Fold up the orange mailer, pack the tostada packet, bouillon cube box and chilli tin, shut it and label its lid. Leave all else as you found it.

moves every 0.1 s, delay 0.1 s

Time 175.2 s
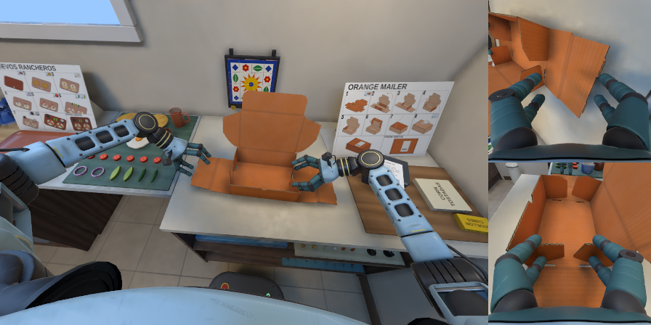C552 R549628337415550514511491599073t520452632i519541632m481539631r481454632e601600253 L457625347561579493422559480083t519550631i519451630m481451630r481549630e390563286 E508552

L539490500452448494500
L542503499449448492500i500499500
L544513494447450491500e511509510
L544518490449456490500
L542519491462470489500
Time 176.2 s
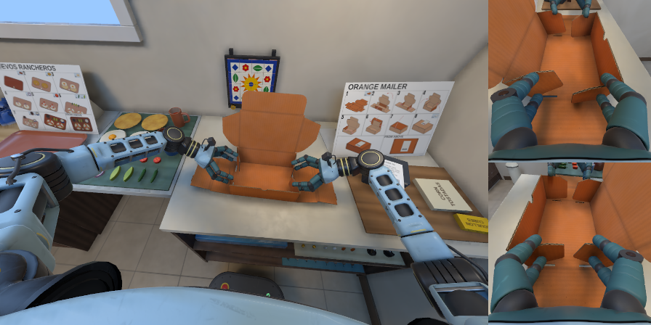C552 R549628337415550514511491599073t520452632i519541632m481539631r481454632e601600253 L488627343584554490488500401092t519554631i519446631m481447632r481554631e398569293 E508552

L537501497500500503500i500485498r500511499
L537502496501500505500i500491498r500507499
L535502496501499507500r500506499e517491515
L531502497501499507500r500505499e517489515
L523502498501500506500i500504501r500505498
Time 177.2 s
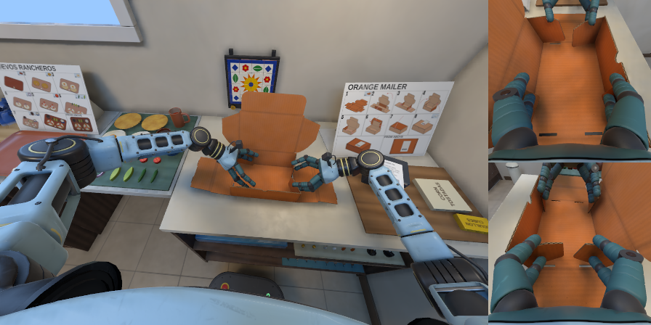C552 R549628337415550514511491599074t520451631i519541632m481539631r481453632e601600253 L506628341578562490488500401112t519565631i519434631m481436631r481564632e409567301 E508552

hold
hold
L498501501t500488500i500512500m500512500r500490499
L493500502r500489500
L486500503t500489500i500511500m500512500r500488500
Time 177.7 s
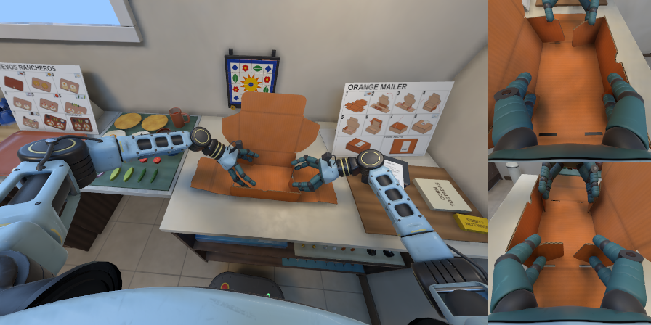C552 R549628337415550514511491599074t520451631i519541632m481539631r481453632e601600253 L506628341578562490488500401110t519563631i519437632m481437631r481564631e408567301 E508552

L481500504t500489500i500510500m500511500r500489500
L477500505t500489496i500510499m500511496r500489498
L475500505t500489492i500510495m500511491r500489493
L474499505t500485484i500510489m500514485r500487486
L474499505t500486485i500517482m500515484r500484483
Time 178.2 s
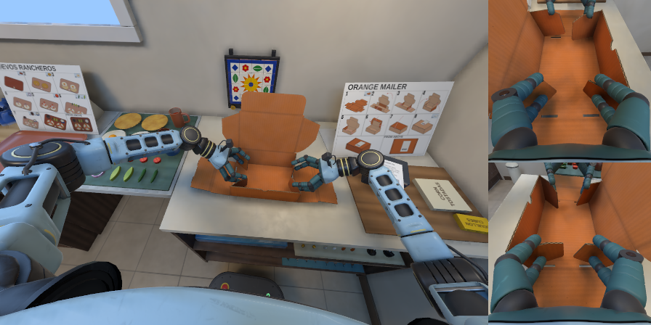C552 R549628337415550514511491599073t520452631i519541632m481539631r481453632e601600253 L497627342578562491488500401069t519541626i519456629m481459626r481542628e404567298 E508552

L473499505t500496498i500508498m500505499r500495499
L471497506t500493498i500518493m500514495r500485495
L466494505500500501500t500498497i500504494m500503496r500496495e483491488
L461490505502502502500t500497494i500500494r500499494
L458489509515513504500i500498494r500502495
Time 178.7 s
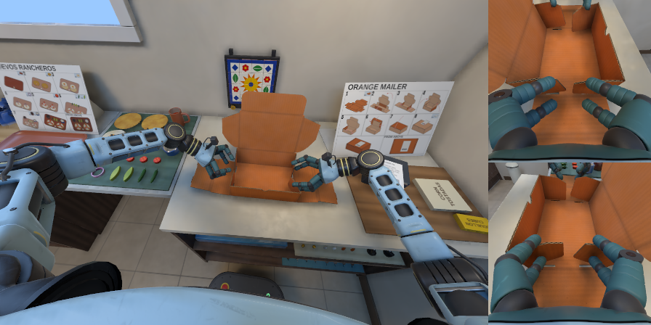C552 R549628337415550514511491599073t520452631i519541632m481539631r481453632e601600253 L485625343578562491488501401038t519528615i519474616m481474615r481526616e398566294 E508552

L457489514531526505500t500495497i500506498m500507496r500494497
L457490514543539507500t500500499i500499500m500499500r500501500
L457491511549548508500t500501500i500499499m500498500r500501499
L457499508550552508500e491491492
L459509505549554507500m500498500
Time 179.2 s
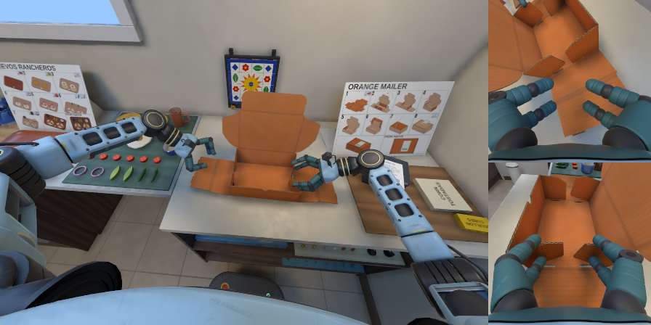C552 R549628337415550514511491599073t520452631i519541632m481539631r481454632e601600253 L469621347570570492454536419039t519527612i519472614m481474613r481527613e392562289 E508552

L465523502545552504500
L474534498540548501500
L484539497529536499500
L493538497518523499500
L499531499509512500500
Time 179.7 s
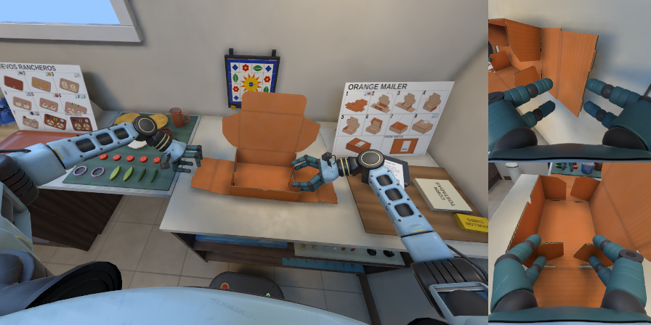C552 R549628337415550514511491599073t520452631i519541632m481539631r481454632e601600253 L455631347562578493422562501040t519528612i519472613m481472613r481528612e390563286 E508552

L502523500
L503515501
L502508501
hold
hold
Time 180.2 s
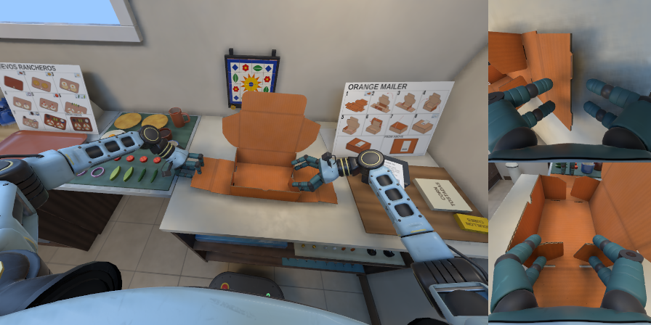C552 R549628337415550514511491599073t520452631i519541632m481539631r481454632e601600253 L454639346561579493422562509040t519528612i519472613m481472613r481528612e391567286 E508552

hold
L509501498500499500500
L516501494500498500500
L520499494
L520495496
L517488498
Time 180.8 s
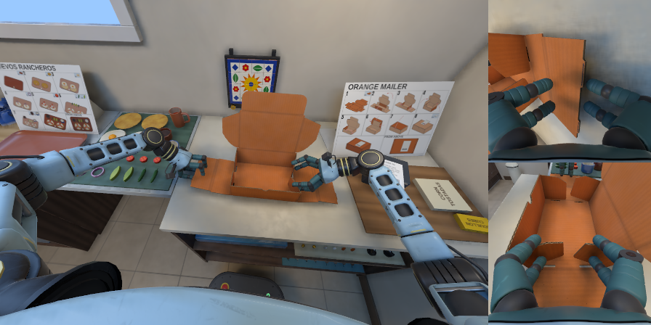C552 R549628337415550514511491599073t520452631i519541632m481539631r481454632e601600253 L458639345561579494422562508040t519528612i519472613m481472613r481528612e391567286 E508552

L516482499
L516479500500500499500e499491502
L517477500499500498500
L519476500499500496500
L519477500499500496500
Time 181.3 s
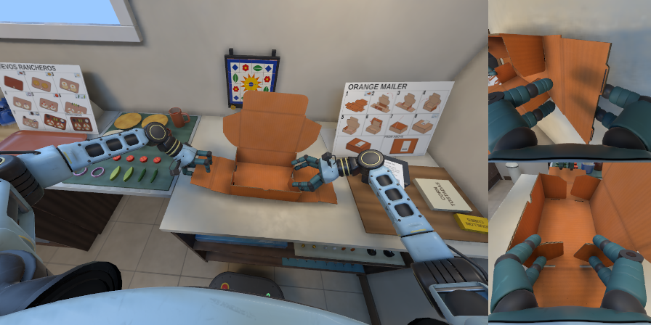C552 R549628337415550514511491599074t520452631i519541632m481539631r481454632e601600253 L465631343562578494422563508040t519528612i519472613m481472613r481528612e391565287 E508552

L515484500499500496500
hold
L505497501
hold
hold
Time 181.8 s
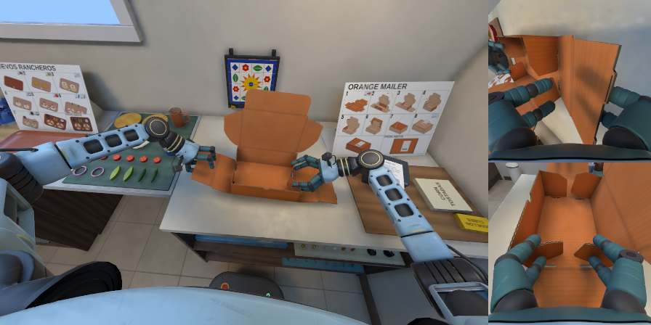C552 R549628337414550514511491599074t520451631i519541632m481539631r481454632e601600253 L469625343565575494425566507040t519528612i519472613m481472613r481528612e391563287 E508552

hold
L506491501500500499500
L511482501500500497500
L517476500499500495500
L520476499499500494500
L523478499499500493500
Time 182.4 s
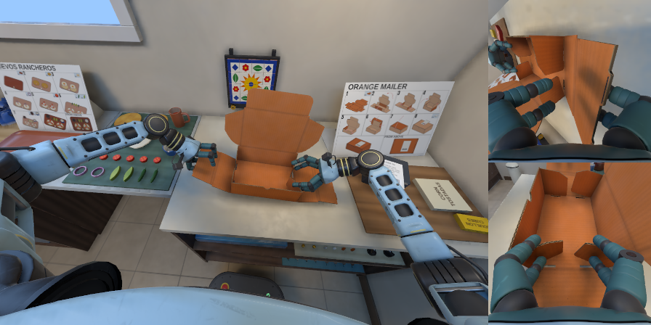C552 R549628337414550514511491599074t520451631i519542632m481539631r481454632e601600253 L471621343568573494427568507040t519528612i519472613m481472613r481528612e391563287 E508552

L524479499499500492500t500501501
L523482499499500491500
L521485499499500491500
L515490500499500493500
Lr500501501
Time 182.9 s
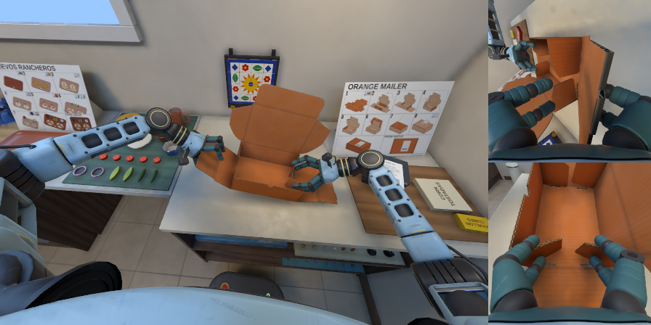C552 R549629336415550514511491599079t519449631i519544631m481540631r481453632e600600253 L480612342575566493435575507041t519529613i519472613m481472613r481528612e391563288 E508552

hold
Lt500499499
hold
hold
hold
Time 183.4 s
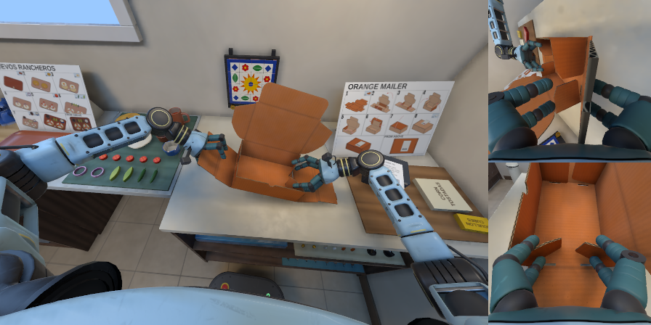C552 R549629336415550514511491599081t519449631i519546631m481540631r481453632e600600253 L482611342577563493437578506041t519528613i519472613m481472613r481529613e391563288 E508552

Lr500499499
L500501501
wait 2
L501505500500500502500
L502510500500500504500e503497504
L503514501501500506500
L504515501501500508500
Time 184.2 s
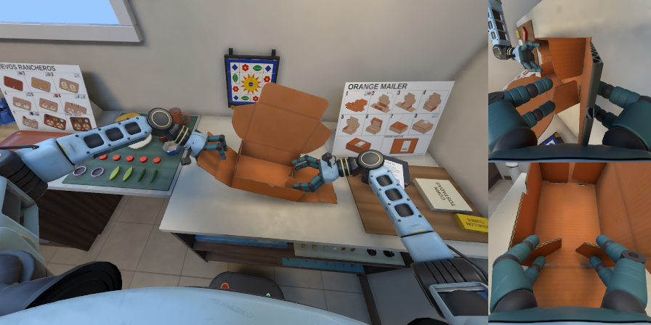C552 R549629336415550514511492599081t519449631i519546631m481540631r481453632e600600253 L482612341577564492437577506041t519528612i519472613m481472613r481528612e392563288 E508552

L506516500501500510500
L508517500501500512500
L510517500501500513500t500501501
L512517500501500513500
L514515500502500514500
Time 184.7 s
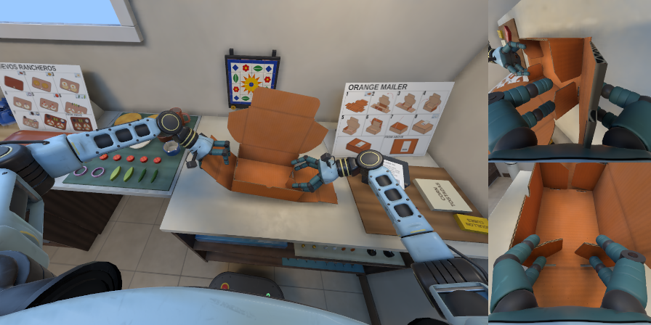C552 R549629337416552514511491599080t520450631i519546632m481540631r481454632e601600253 L483618341567574493427568507041t519528612i519472613m481472613r481528612e395562292 E508552

L516514500502500515500r500501501
L518511500502500516500
L519508499502500517500
L519505499502500518500t500499499
L519504499502500519500r500499500e530487522
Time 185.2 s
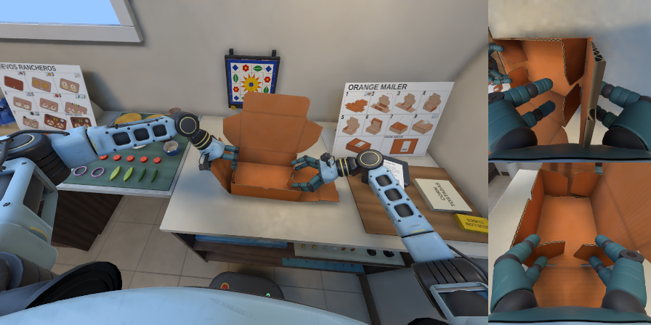C552 R549629337416553515512491599078t521450631i519545632m481539631r481455632e601600253 L488623341551586495415551509042t519529613i519472613m481472613r481529613e402561298 E508552

L517503500502500517500r500499499
L515503500502500515500
L511503501501499511500
L507503501501499507500
hold
